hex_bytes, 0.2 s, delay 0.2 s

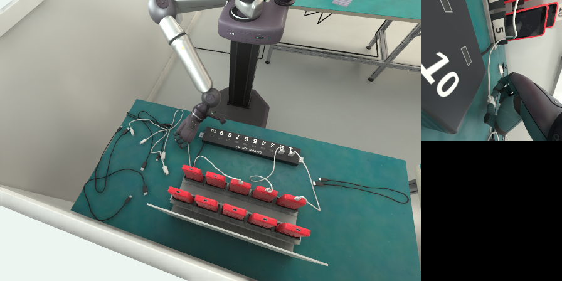R -179 745 386, -66 75 7, -20 -9 -97, 4, tips 17 33 106, 18 60 108, 7 44 65, -10 41 58, -22 41 53. Base. Camera 754, -5 89 45, 100 6 0

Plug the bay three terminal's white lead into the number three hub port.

7DE8017D5800800800F9B7F87F480480080080080080080C8048028157F77FF80E800800800
